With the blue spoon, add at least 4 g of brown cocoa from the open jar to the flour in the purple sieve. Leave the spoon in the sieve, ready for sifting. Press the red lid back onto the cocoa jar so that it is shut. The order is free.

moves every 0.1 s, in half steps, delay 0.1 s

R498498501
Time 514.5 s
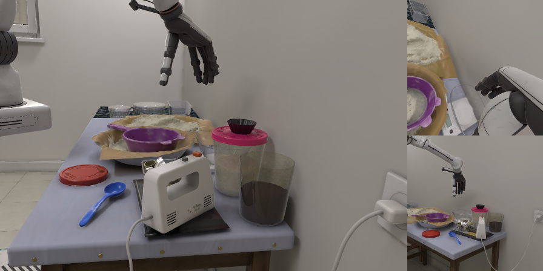C515 R491522513500600500566500575136t521485675i530648677m506649678r482650673l460647646e378422504

hold
Ri501500500m501500500r500485502l500497502
Ri503500500m502500500r501441491l502469509
Rm503500500r502417458l509424494
Ri502501500r503434425l510416453
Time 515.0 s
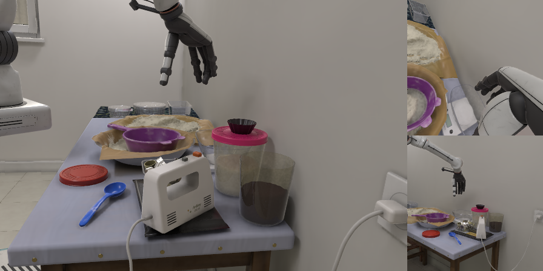C515 R491522514500600500566500575136t521485675i533648677m508649678r483584658l464604654e378422504

Rr501474440l505452435
Rr501495474l502489452
Rr501500497l500501485
Ri501499500r501500495l501501494
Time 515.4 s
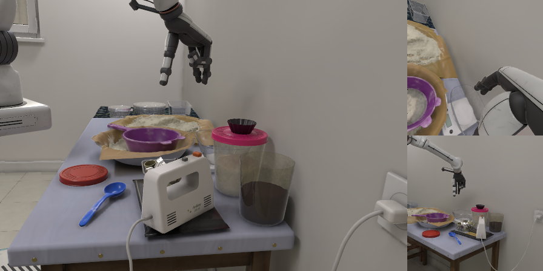C515 R491522514500600500566500575136t521484675i533648677m509649678r485557600l469555589e378422504

R493502492500502500500t500506502i501494501m500494500
R487510482500506500500t500511501i500490500m500488500
R477520464500514500500t500511501i500494499m500488500
R467532444500522497500t500511500i500496498m500488500r500500499
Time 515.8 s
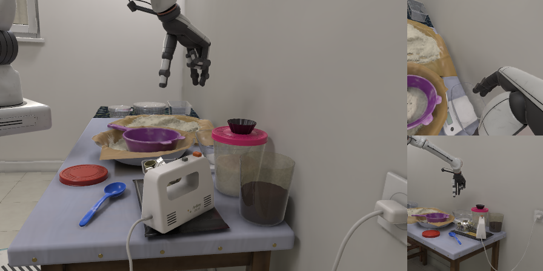C515 R490524511500600500569500572123t522493677i533636680m509640678r486557595l470556585e377422504

R456540425500530497500t500511500i500493499m500488500
R447550411500536500500t500511500i500489500m500488500
R444554405500538500500t500511500i500489500m500488500
R443556404499536498500t500511500i500488500m500488500
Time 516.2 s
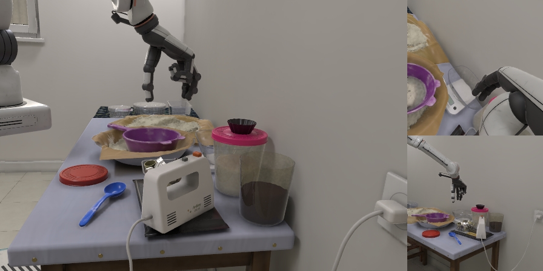C515 R479535491501600502586498551093t522509677i533624678m509622678r486557594l470556585e369420502

R444554405497536500500t500510500i500489500m500488500
R444556405497538500500t500509500i500488500m500488500
R444556405497538500500t500509500i500488500m500488500
R444556405497538500500t500509500i500488500m500488500
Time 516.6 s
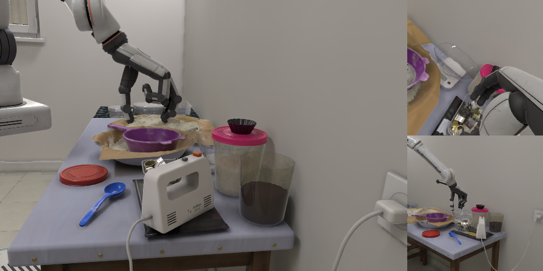C515 R467547470503600502597497525065t522521677i533608678m509606678r486557594l470556585e366419498

R445556407497536500500t500510500i500488500m500488500
R447560408497534500500t500510500i500489500m500495500
R452562414497532500500t500511500i500494500m500496500
R457566421497528500500t500503499i500497499m500496499r500500499l500500499
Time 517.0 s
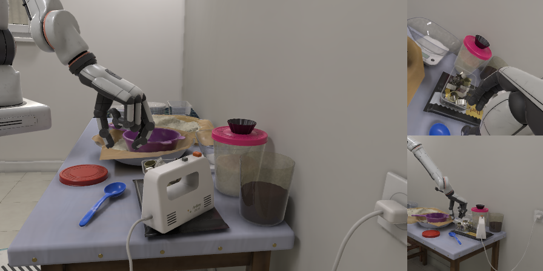C515 R457558452504600501600496502042t522532677i533595678m509596678r486557594l470556585e367420493

R465568432497522500500t501515496i499491498m500490497r500500496l500500497
R470572441496516501500t500503500i500499500m501500500r499500500l500499500
R474568449496512501500t500509498i500497499m500498499r500500499l500500499
R478560456497510500500t499495502i501504501m500504502r500500502l500500502
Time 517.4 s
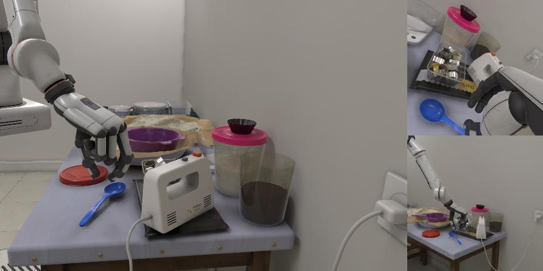C515 R450574437504600501599497486027t522542675i533590677m509591677r486557593l469555584e373425482

R484544466497508500500t499496501
R492530478497506500500m500503501l501500501
R496514490
R500504497
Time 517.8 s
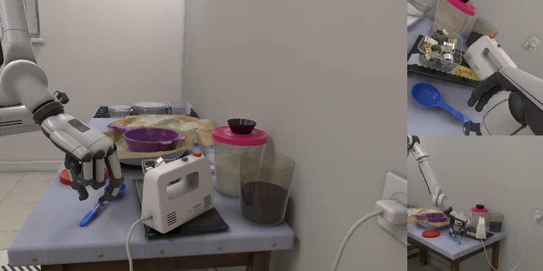C515 R446583431504600500598497481033t521539676i534593678m509593678r486557594l470555585e377431473

hold
hold
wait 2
R500498503
R500496503
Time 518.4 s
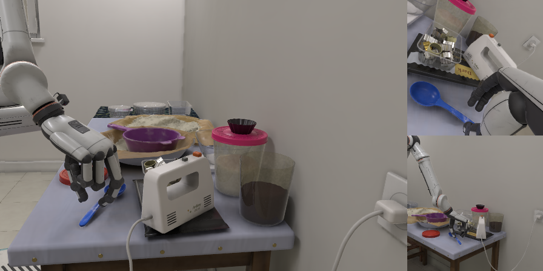C515 R447583430504600499598496481033t521539676i534593678m509594678r486557594l470556585e377431472

R500496503
hold
hold
R500500503
R498504501
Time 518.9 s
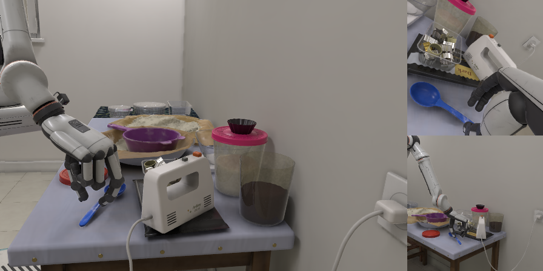C515 R447583431504600499598496481033t521539676i534593678m509594678r486557594l470556585e377431473

R496512498
R495522494
R495528491
R496528493
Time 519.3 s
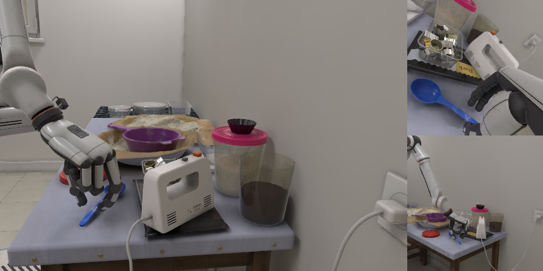C515 R446587430504600499598496481033t521539676i534593678m509594678r486557594l470556585e379433470

R496524495
R497516500
R498508501
hold
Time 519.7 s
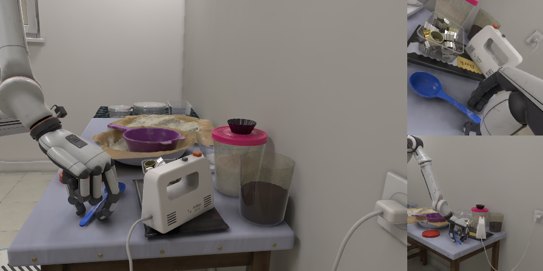C515 R446591428504600500598496481033t521539676i534593678m509594678r486557594l470556585e381436467

Rt500500501
hold
hold
R500504503t500503500i500497500m500497500
R500502503t500505500i500495500m500495500
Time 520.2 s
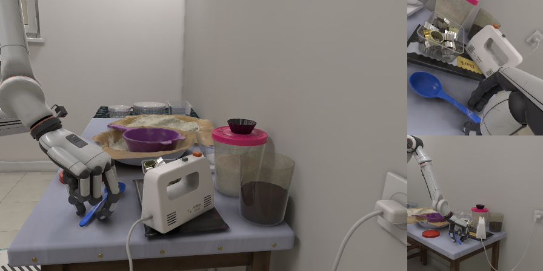C515 R446591428503600500598497481033t521539677i534593678m509594678r486557594l470556585e381436467

Rt500506500i500495500m500495500
Rt500506500i500495500m500495500
Rt500507499i500495500m500495500
Rt500508499i500495500m500495500
